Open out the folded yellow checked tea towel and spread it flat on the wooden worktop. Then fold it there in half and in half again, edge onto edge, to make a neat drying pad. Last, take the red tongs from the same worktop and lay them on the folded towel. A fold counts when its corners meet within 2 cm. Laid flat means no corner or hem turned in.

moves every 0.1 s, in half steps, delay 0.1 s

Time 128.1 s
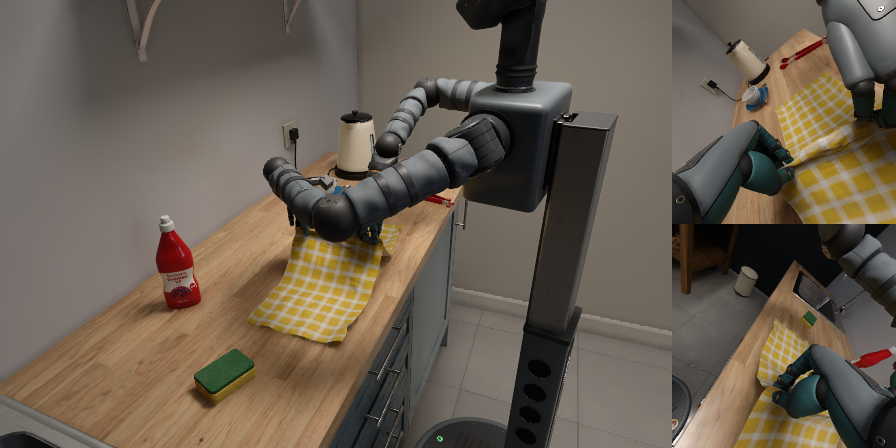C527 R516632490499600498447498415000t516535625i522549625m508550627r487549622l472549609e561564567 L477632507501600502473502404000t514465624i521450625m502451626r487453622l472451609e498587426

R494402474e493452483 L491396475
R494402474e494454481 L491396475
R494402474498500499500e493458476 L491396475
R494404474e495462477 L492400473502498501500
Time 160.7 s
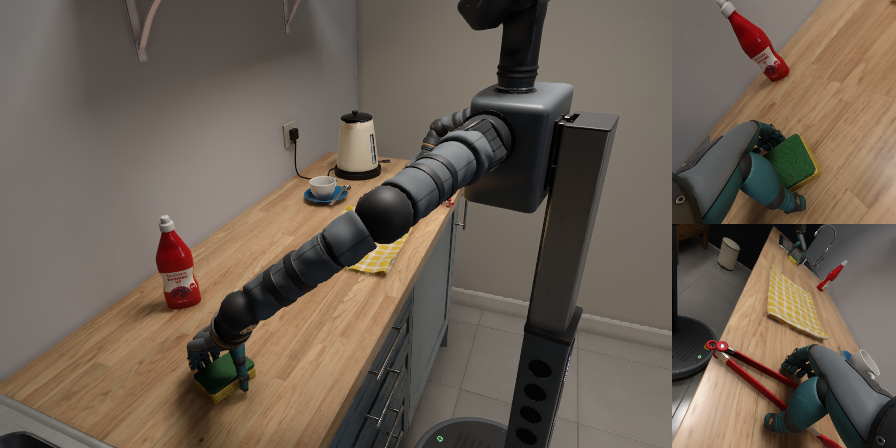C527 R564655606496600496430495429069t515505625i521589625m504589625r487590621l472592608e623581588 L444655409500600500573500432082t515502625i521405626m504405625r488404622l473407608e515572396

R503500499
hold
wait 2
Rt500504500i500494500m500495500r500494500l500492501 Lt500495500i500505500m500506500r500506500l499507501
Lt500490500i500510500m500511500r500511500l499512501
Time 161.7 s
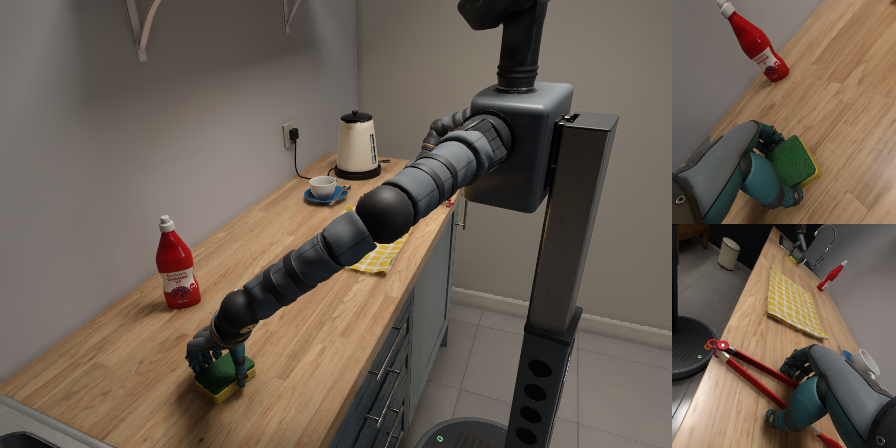C527 R564655606496600496430495429056t515510625i521581625m504582625r487582621l473581609e623581588 L444655410500600500573500432058t515492625i521418626m504419625r488419622l472421610e515572396

Rt500504500i500495500m500495500r500495500l500496500 Lt500496500i500505500m500505500r500504500l500502500
Rt500504500i500495500m500495500r500495500l500495500 Lt500499500i500501500m500501500r500505500l500505500
Rt500504500i500495500m500495500r500495500 Lt500494499i500504499m500503499r500506500
Rt500505500i500495500m500495500r501500500l500495500 Lt500488499i500506499m500504499l500503500
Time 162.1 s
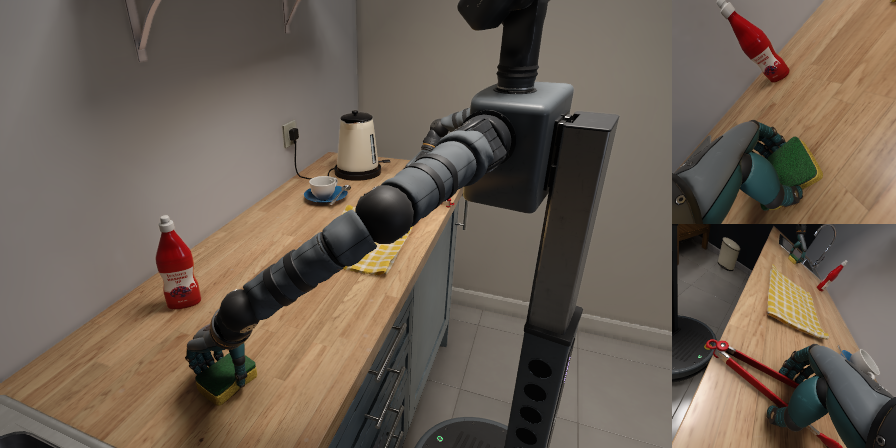C527 R564655606496600496430495429046t515515625i521575625m504576625r487577621l472576609e623581588 L444655409500600500573500432054t515491625i521422626m504423626r488424622l472424609e515572396

Rt500505500i500495500m500495500r500501500l500495500 Lt500486499i500507499
Rt500505500i500495500m500495500r500502500l500495500 Lt500487499i500507499m500505499r500504500l500502500
Rt500501500i500495500m500501500l500495500 Lt500488498i500507499m500505499r500505500l500503500
Rt500507499i500498499m500498499r500499500l500497500 Lt500488498i500507499m500505499l500504500
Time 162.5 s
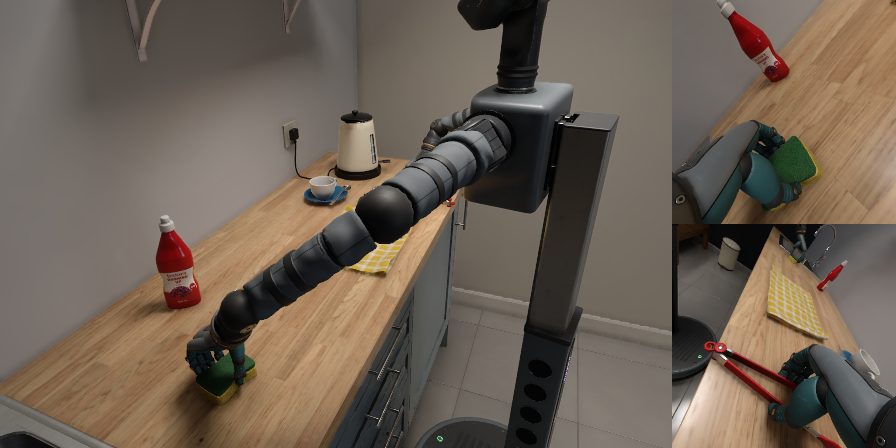C527 R564655606496600496430495429037t515518625i521570625m504571626r487577621l472570609e623581588 L444655409500600500573500432045t516486624i521426625m504426625r487427622l472427609e515572396

Rt501521495i500492498m500495498r500498500 Lt500489499m500505500r500505499
Rt503534489i499485495m500491497r500496500 Lt500489499i500507499m500505500l500503500
Rt503532489i499483495m500490497r500496499 Lr500504499
Ri499482494m500488497r500496499l500499500 Lt499490499m500504499r500504500l500502500
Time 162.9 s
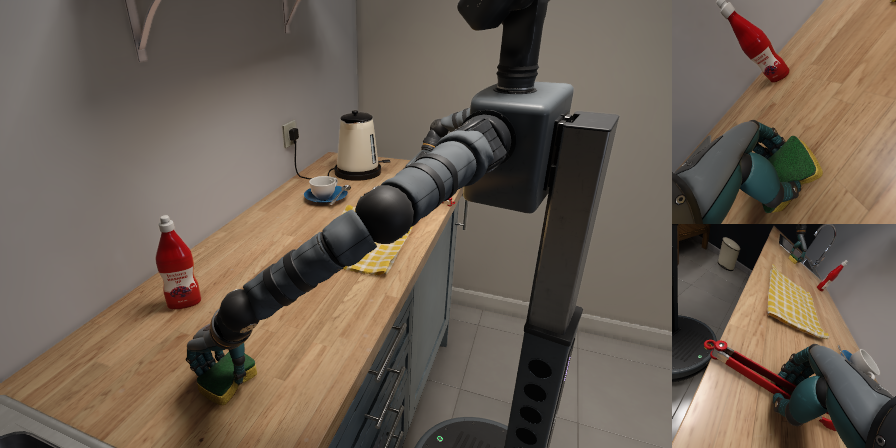C527 R564655606496600496430495429013t516537620i521563624m504566624r487574621l472568609e623581588 L444655410500600500573500432040t516483624i521428625m504429625r487430622l472430609e515572396

Rt502513496i500484495m500490498r500496499l500495500 Lt499493500i500505500r500505500l500502500
Rt501507499i500487497m500492499r500498500l500494500 Lt499494500i500504500m500503500
Rt501506499l500495500 Lt499495500i500503500l501502500
Rt501511497i499488496m500493498r500499501l500495500 Lt499494499
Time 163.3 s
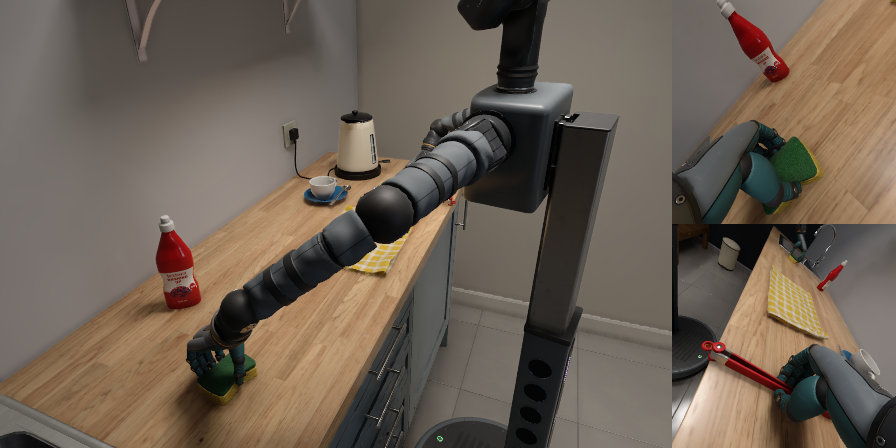C527 R564655606496600496430495429007t516537622i521558624m504560624r487570620l472563609e623581588 L444655410500600500573500432041t516485625i521429626m504430625r487433622l472432609e515572396

Rt501514495l500496500 Lt499494499r501503499l500502500
Rt501516495m500495499r500498500 Lt499494499
Ri499489497r500498500l500498500
Rm501494498r500498500 Lt499494500
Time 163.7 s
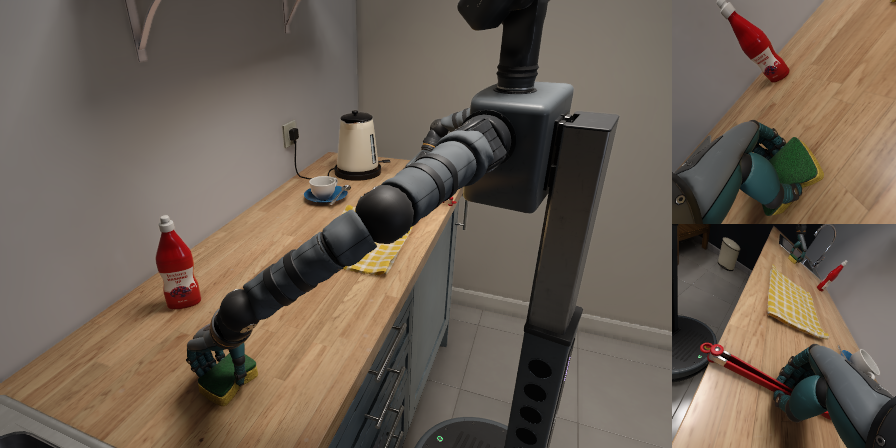C527 R564655606496600496430495429007t515536623i521557624m504559624r487569621l472558609e623581588 L444655410500600500573500432043t516488625i521429626m504430626r488433622l472434610e515572396

Rt501516494i499487496m501493498r500498500l500498500 Li500502500
hold
Rt501518493i500486494m500492497r500498500l501498500
hold
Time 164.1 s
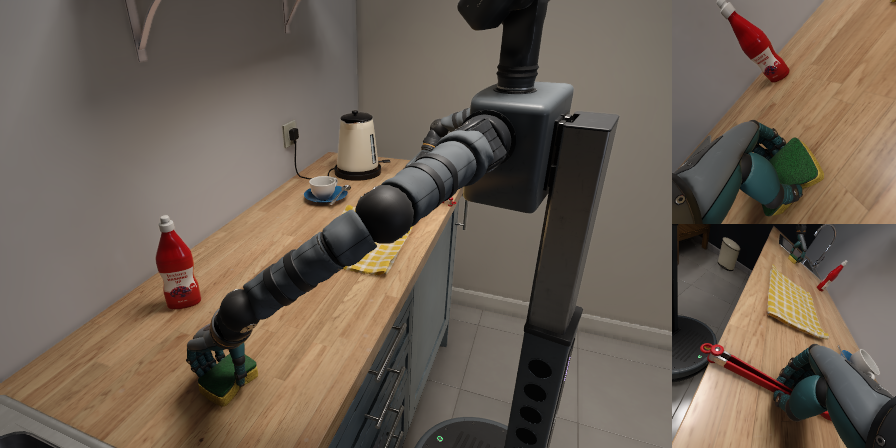C527 R564655606496600496430495429006t515536623i521557625m504558625r488566621l472556609e623581588 L444655410500600500573500432045t516489625i521428626m504430626r488433622l472434610e515572396

hold
Ri498487495r500498500l500499500
hold
hold
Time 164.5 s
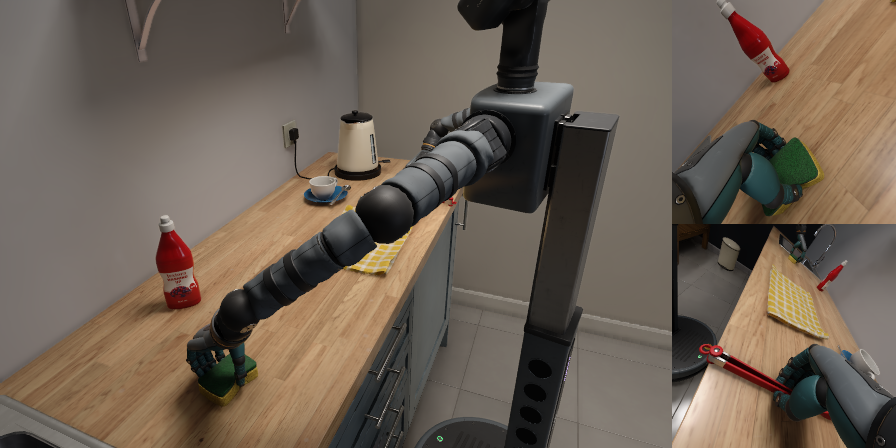C527 R564655606496600496430495429006t515536623i521556625m504558625r488565621l473555609e623581588 L444655410500600500573500432045t516489625i521428626m504430626r488433622l472434610e515572396

R503494499t502519493r500498500 L503494499
R503484499 L503484499
R503466499 L503466499
R503446499r500498499 L503450499
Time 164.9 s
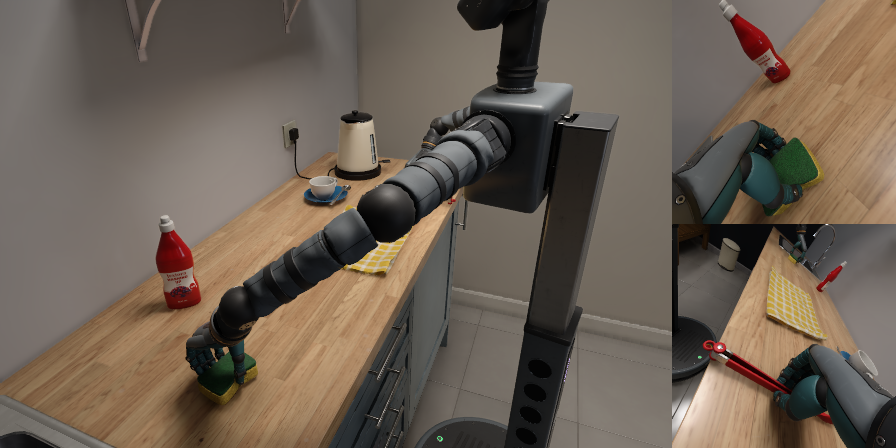C527 R564653606496600496430495428006t515536623i520556625m504558625r488563621l473554609e624581588 L444652409500600500573500432045t516489625i521428626m504430626r488433622l472434610e516571395

R503444499t502520492i500485494r500498499e510474503 L503448499
R503458499t502523490i500483493m501492496r500498499 L503460499
R503476499t503527488i500482492m501491496 L502478501
Rt503528487i499481491m501490495r500499500 L502490501
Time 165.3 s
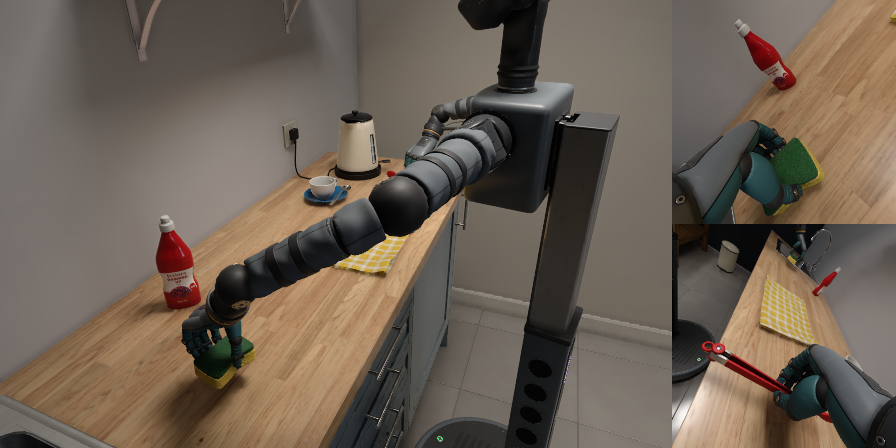C527 R564643606496600496430495429006t515536623i521556625m504558625r488561620l473554609e627576588 L444643409500600500573500432045t516489625i521428626m504430626r488433622l472434610e519567392

Rt503529487m500489495l500499500 L502496501
Rr500498500
hold
R499496493 L504500502
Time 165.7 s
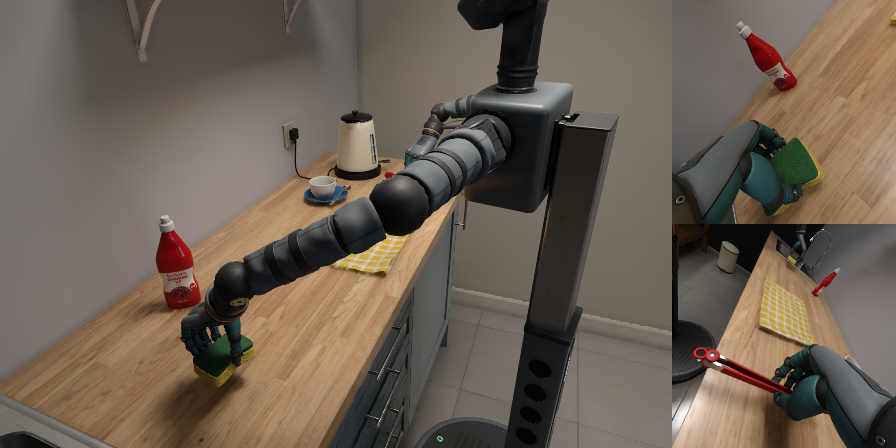C527 R564643606496600496430495429005t514535624i527553624m504558625r487561621l472554609e627575588 L444642409500600500573500432045t516489625i521428626m504430626r488433622l472434610e520567392

R492494482500504500500t505531486i492484492r501496499 L504500509
R481490464500508500500 L507498520
R468486442499514502500 L511498533
R457482424499518502500i491483491 L513498543500502500500
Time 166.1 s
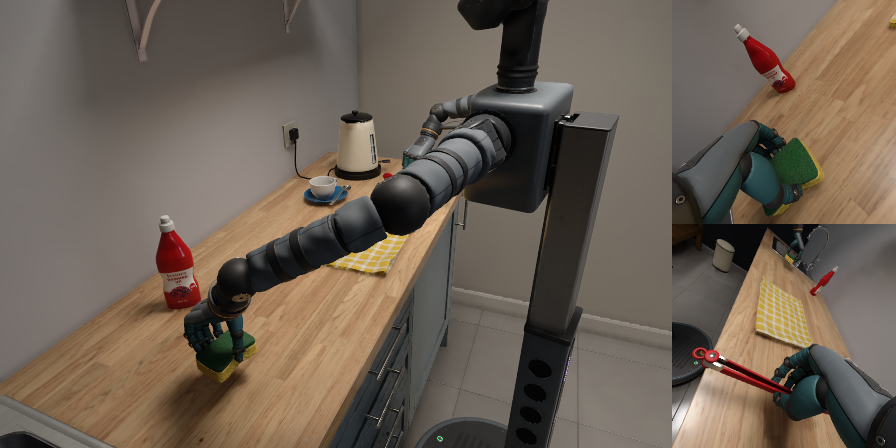C527 R561641601496600496427495432005t515535624i528553624m504557625r488560621l472554609e629575588 L445642413500600500573500432045t516489625i521428626m504430626r488433622l472434610e520566392

R450480412500520500500 L514498549
R446482407500520500500 L515498552
R445488404499520502500 L515500552502502501500
R445496404499520502500t506531486i495481491r500497499e473498508 L514500553
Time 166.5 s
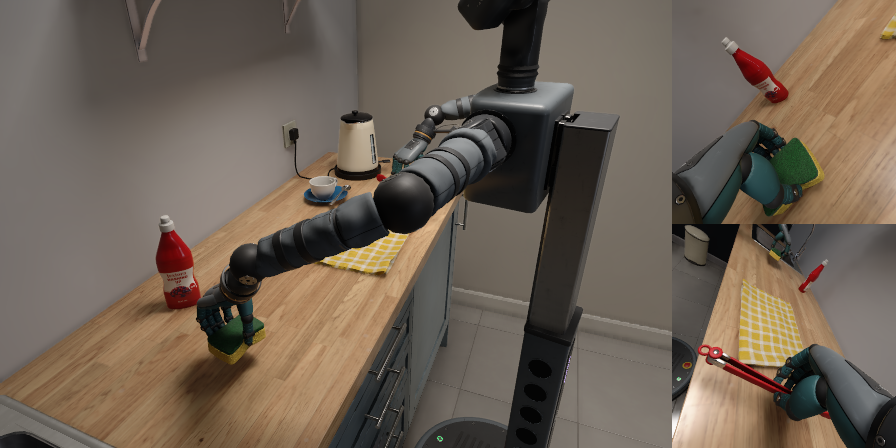C527 R549638581496600497418495443006t514535624i525554624m503557625r488559621l472554609e632573587 L448642424500600500573500431045t516489625i521428626m504430626r488433622l472434610e521565391

R447502405500518500500e458500511 L515502556
R448504408500518500500e446504512 L516502554
R449506406497518501500 L516502554
R447506405499518502500t507530486i501480491 L516502554500502500500
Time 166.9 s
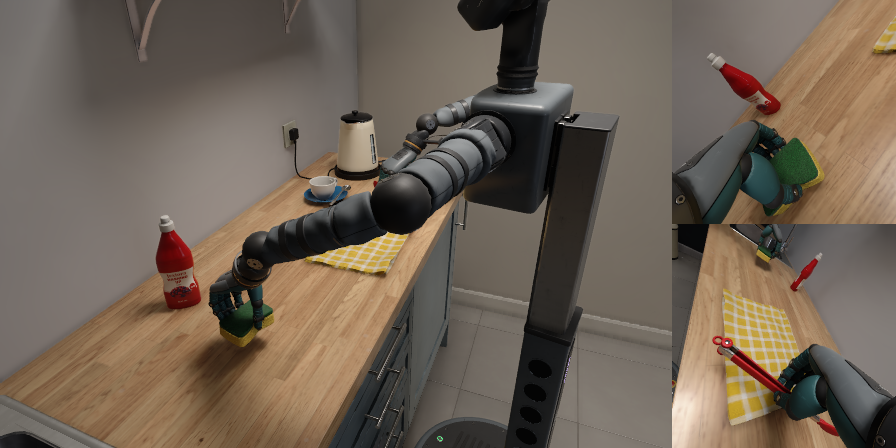C527 R537638561496600498411495454005t515536624i519556625m503556624r488557620l472554609e623574589 L450643435500600500572500431045t516489625i521428626m504430626r488433622l472434610e520566391

R447508405500518500500 L516502554
R446506407499520502500 L517502552
R447504410499520502500t502529486i504480491m501494497 L517502552
R448506411499518502500 L515504552
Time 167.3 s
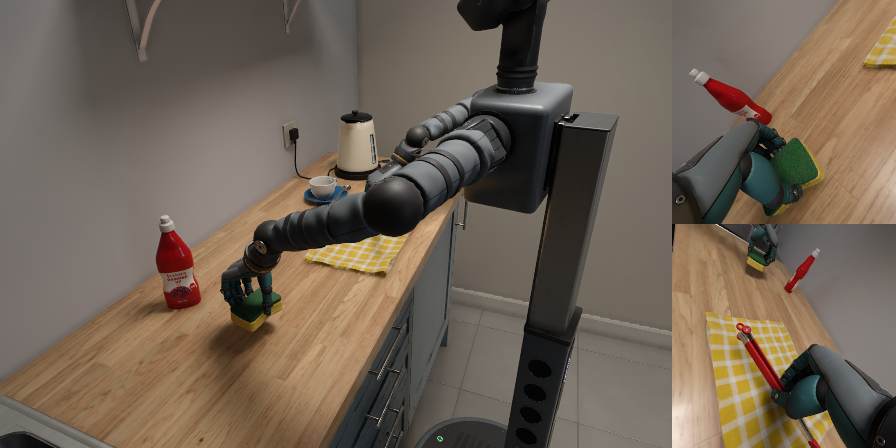C527 R525640540495600498406495467003t520537624i516557625m504553623r488557620l472554609e605580589 L453644447500600500571500430045t516489625i521428626m504430626r488433622l472434610e518567393

R452508417499518502500t499528487m501496499 L514506549501502498500
R462514432499516502500 L514510542
R476522453500510500500t498527487i504478490m501495498 L510516528
R487532474e471522478 L509526516
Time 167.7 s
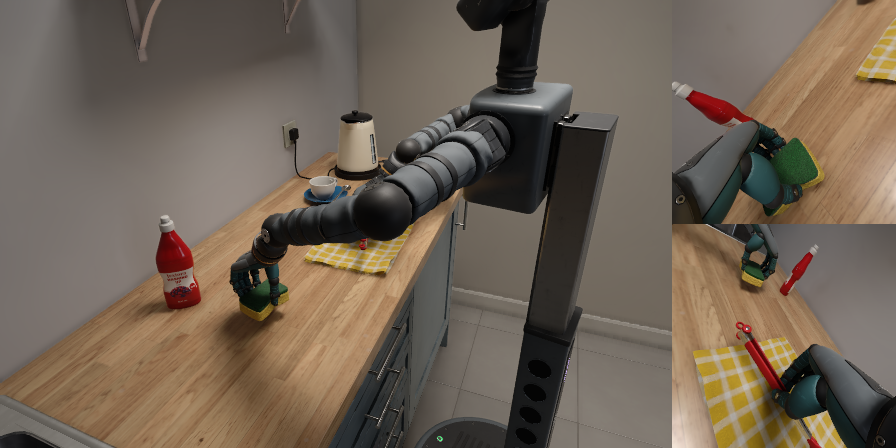C527 R514643523495600498403495478004t519537623i516558625m504554624r488557620l472554609e586590581 L455646457500600501571500429045t516489625i521428626m504430626r488433622l472434610e515570396

R497540489e490518485 L505532507
R501540498501500503500t498527487m500494497e500518491 L505532503
R504534502 L504528500
R504522500 L504520502
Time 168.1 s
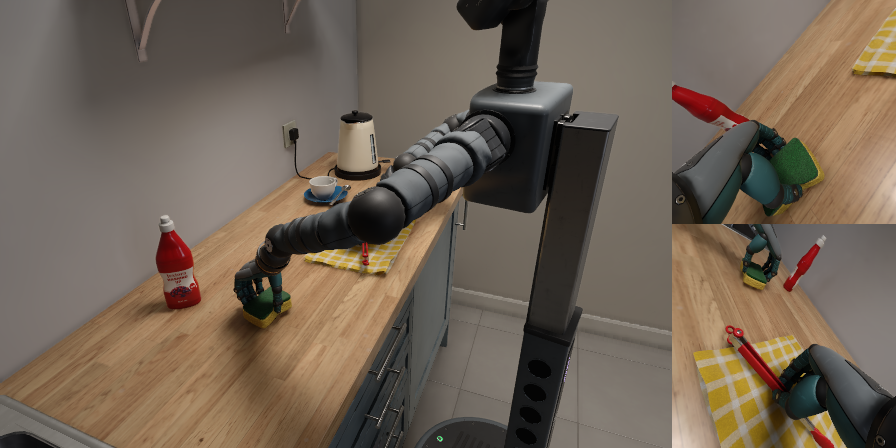C527 R513652521495600499402495479004t517537623i518558625m505555625r488556620l472554609e583594578 L456653458501600501571500429045t516489625i521428626m504430626r488433622l472434610e513573398

R503508499 L502508501499500502500
Rt498527487i502477489 L503500499
hold
hold
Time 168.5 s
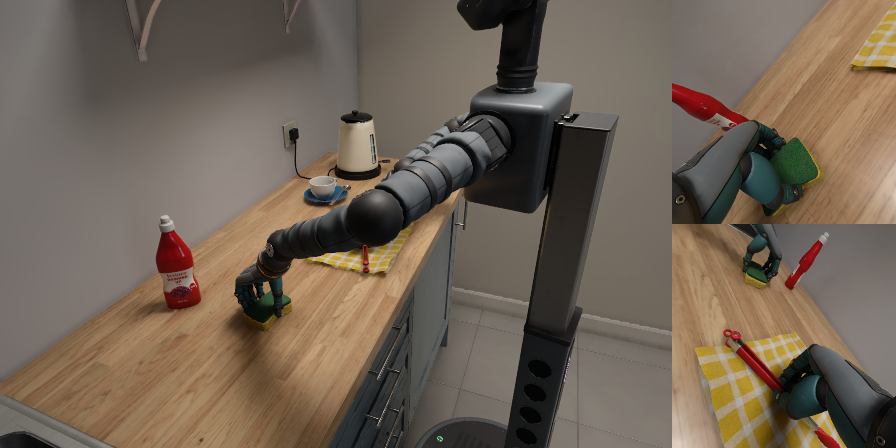C527 R513654521495600499402494479004t517537623i518558625m504555625r488556620l472554609e584596577 L456655458500600500571500429045t516489625i521428626m504430626r488433622l472434610e512574398

R505490503498498499500t497527488
R509480505498494499500
R513482509499486502500
R516490513500482500500
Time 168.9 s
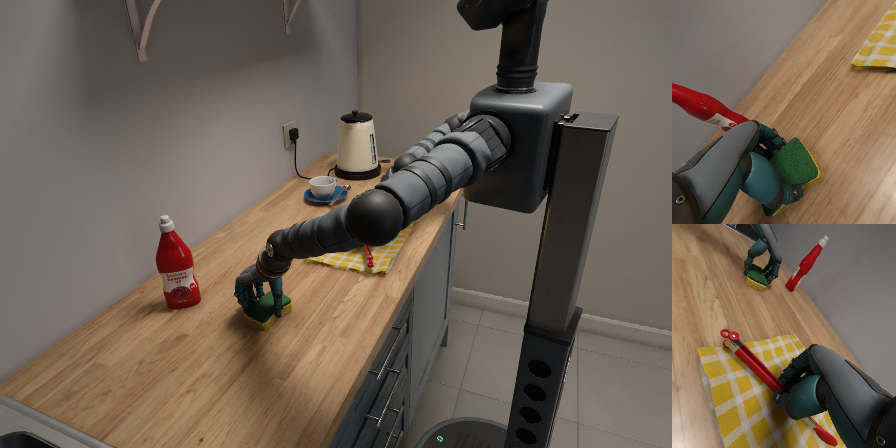C527 R514651521495600498403495476005t516536624i519557625m504556625r488556620l472554609e584594578 L456655458500600500571500429045t516489625i521428626m504430626r488433622l472434610e512574398

R516498513500482500500
R513508509500486500500
R509514505
R504516500
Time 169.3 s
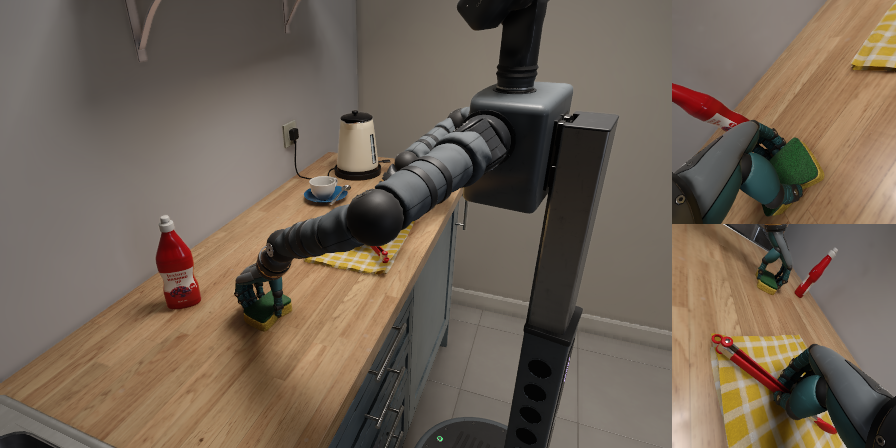C527 R516652524495600498407495465005t514536624i519556625m504556625r488557620l472554609e587591581 L456655458500600500571500429045t516489625i521428626m504430626r488433622l472434610e512574398

R503512499
hold
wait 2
Rt499515495i501489496m500496498 Lt499494500i500501500m500499500r499500500l500498500
Rt501500500i500499500m500499500 Lt499501500i500492501m500490501r500489501l500490501
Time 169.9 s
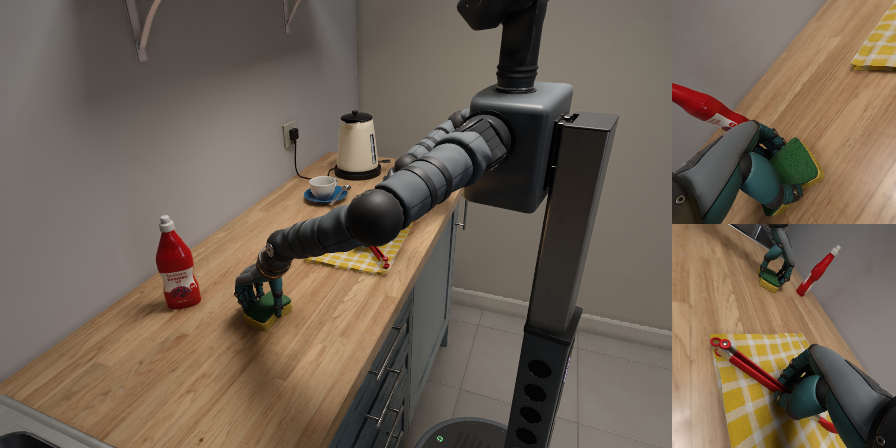C527 R516654523495600498407495465006t514536624i519556625m504556625r488557620l472554609e587592581 L456655458500600500571500429046t516489625i521428626m504430626r487433622l472433610e512574398

Rt500499500i500501500m500501500r500501500l500501500 Lt499509500i500482500m500481500r500478501l498476499
Rt500499500i499502500m500502500r500502500l500502500 Lt499510500i500481499m501481500r501476499l499477498
Rt499501499i500502499m500502499r500503500l500503500 Lt500509499i500485498m501485498r500481498l501485497
Rt500501498i500501499m500502499r500503500l500504500 Lt500505499i500493499m500492499r500491498l503495498
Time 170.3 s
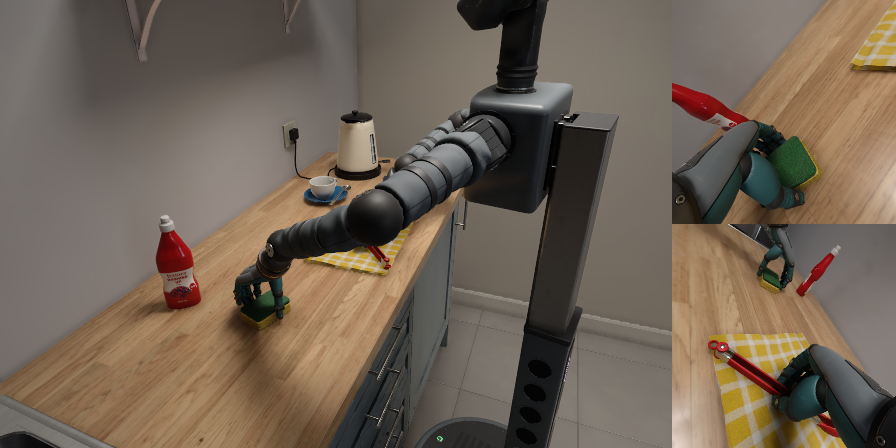C527 R516654523495600498407495465015t515530625i519560626m504560626r488559620l472555609e587592581 L456655458500600500571500429073t515498625i521409626m504410626r488410623l470410609e512574398

Rt500497498i501507499m500507499r500509501l499511500 Lt500502500i500498500l502497499
Rt500491499i501514500m500513500r500511501l500518500 Ll501499500
R504500500t501486499i502521499m500516499r500518500l500519500 Lt500499500i500501500r500501500l500499500
Rt501482499i502523499m500519499r500522499l499519500 Ll500499499
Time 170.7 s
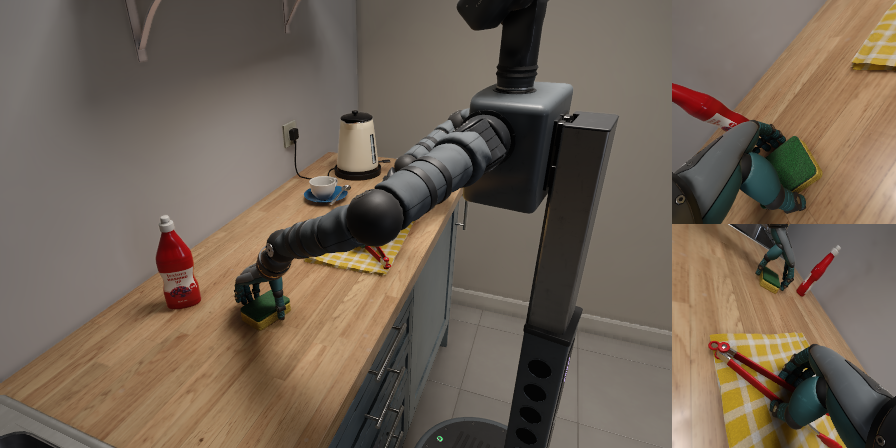C527 R516654524495600498407495465036t515520624i519571625m504571625r488571621l472570610e587592581 L456655458500600500571500429081t515502625i521405626m504405625r487404621l473406607e512574398

Ri501512500m500515499r500521499l501513500
Rt500495501i500502501m500506501r500507500
Rt499502501i500497501r500497501l501503499 Ll499497499
Rm500497501r500493501
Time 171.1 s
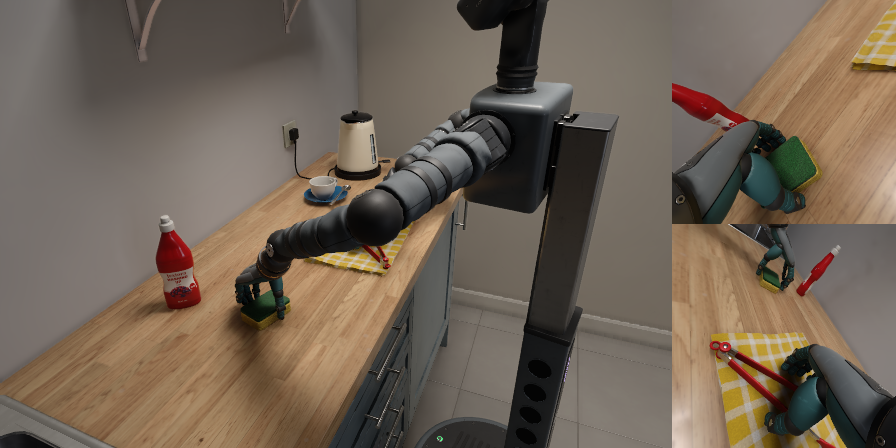C527 R516654523495600498407495465065t515506624i521586625m504587625r488591621l473586610e587592581 L456655458500600500571500429080t515500624i521406625m504405625r487405621l473408608e512574398

Rt500502500
Rm500499500l500501500
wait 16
R502492501 L504492502
R502480501 L504480502
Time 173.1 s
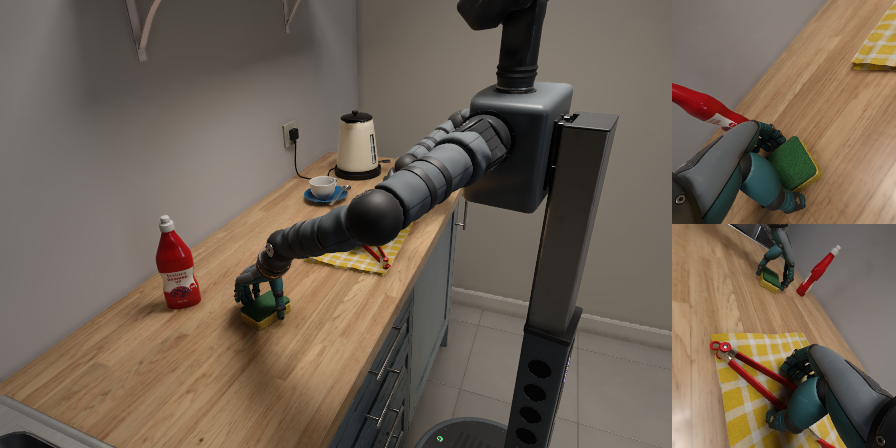C527 R516654523495600498407495465060t515509624i521585625m504584625r488585622l472587609e587592581 L456655458500600500571500429080t515500624i521406625m504405625r487405621l472404607e512574398

R504458502 L504458497
R507434504 L505432496
R516422516499502502500 L510420478503496504500
R532424538497504505500e544452528 L519422449505492507500
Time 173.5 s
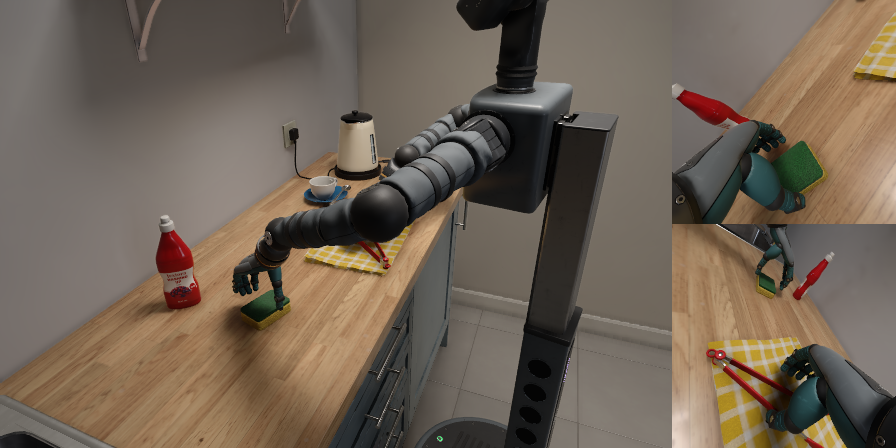C527 R517645524495600498407495465060t515509624i521585625m504584625r488585622l472587609e588588582 L456646458500600500571500429080t515500624i521406625m504405625r487405621l472404607e515571396

R546434554497508510500e574456531 L527434426509488509500m500501500e569454456
R554448564496510512500e597466527 L529446413509484512500
R557456567496510512500e606468519 L530456407509484512500
R555458571498510512500e608468506 L529458404509484512500
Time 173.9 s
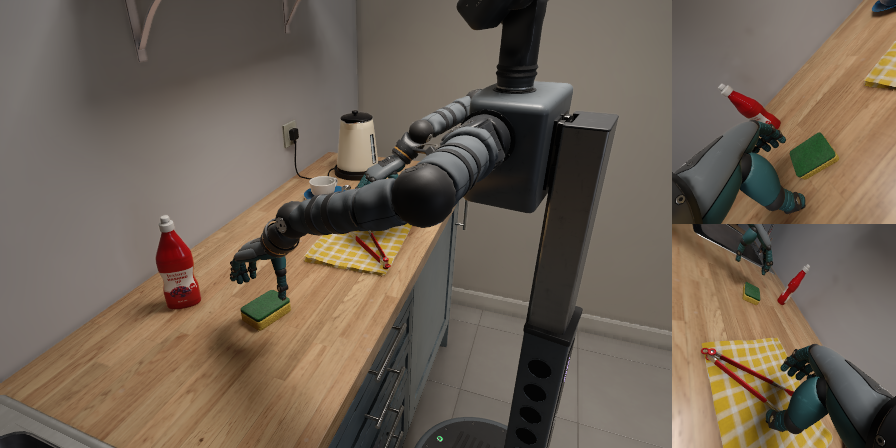C527 R525631535488599496405488470060t515509624i521585625m504584625r488585622l472587609e603579589 L460631443492600506576510436080t515500624i521406625m504406625r487405621l472404607e530560386

R552460567496510512500e605466495 L526460410509484512500
R547464560497508510500e595472488 L524462418509486509500
R540472549498506508500 L520470434507490508500
R528480533499504506500 L513480455503494506500
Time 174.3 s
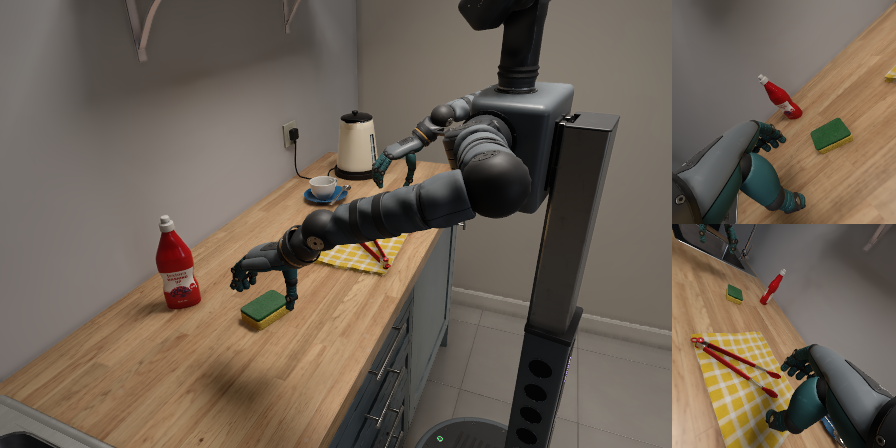C527 R536622549479598495405479477060t515509624i521585625m504584625r488585622l472587609e627572589 L465622424482598511582521447080t515500624i521406625m504406625r487405621l472404607e550557381

R513490518 L508490477501496503500
R505496507500502500500
hold
R503500499500500500500
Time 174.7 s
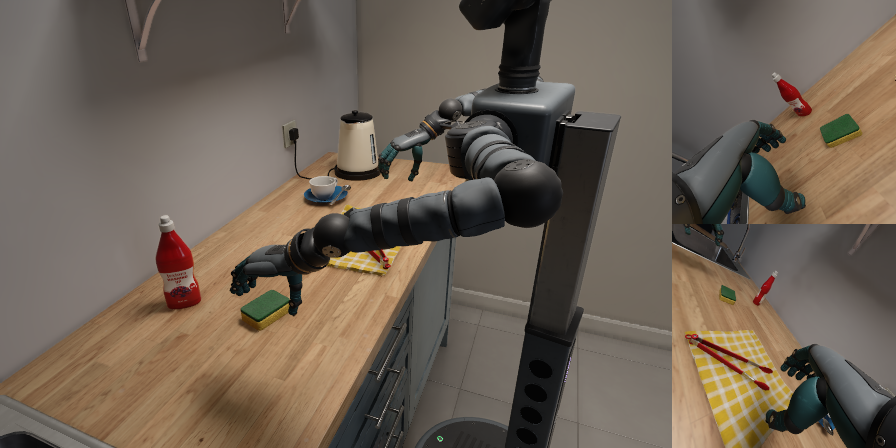C527 R539619554476597495405476480060t515509624i521585625m504584625r488585622l472587609e635570587 L467620417479597512583524450080t515500624i521406625m504406625r487405621l472404607e556559380

R503500499
hold
hold
L503498499
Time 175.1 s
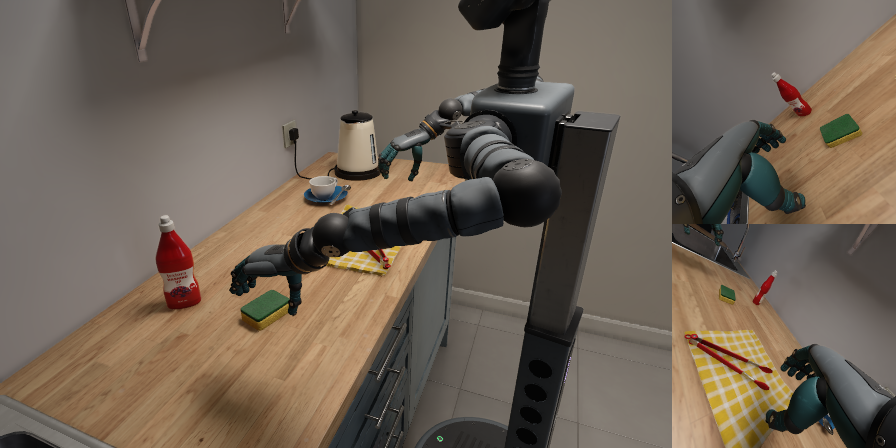C527 R539619554476597495405476480060t515509624i521585625m504584625r488585622l472587609e635570587 L467620417479597512583524450080t515500624i521406625m504406625r487405621l472404607e556559380

hold
hold
hold
hold
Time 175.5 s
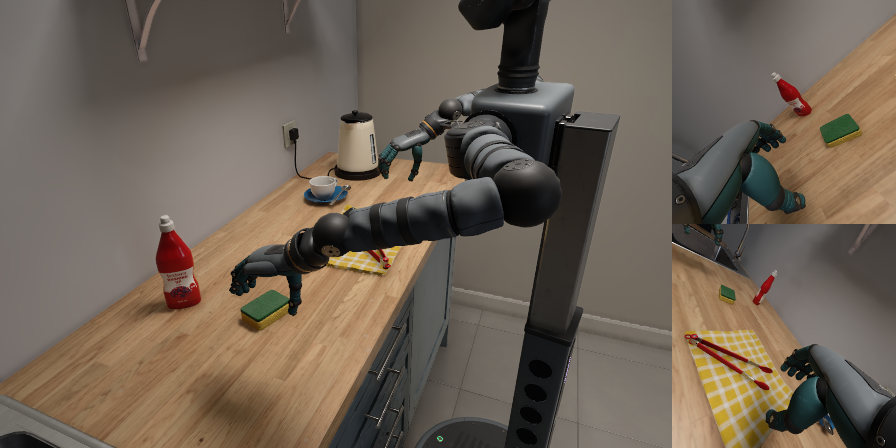C527 R539619554477597495405476480060t515509624i521585625m504584625r488585622l472587609e635570587 L467620417479597512583524450080t515500624i521406625m504406625r487405621l472404607e556559380

hold
hold
hold
hold
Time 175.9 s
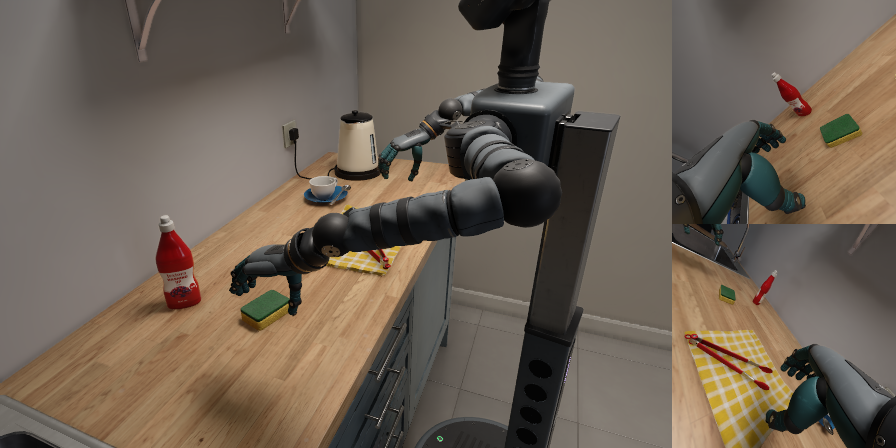C527 R539619554477597495405476480060t515509624i521585625m504584625r488585622l472587609e635570587 L467620417479597512583524450080t515500624i521406625m504406625r487405621l472404607e556559380

done
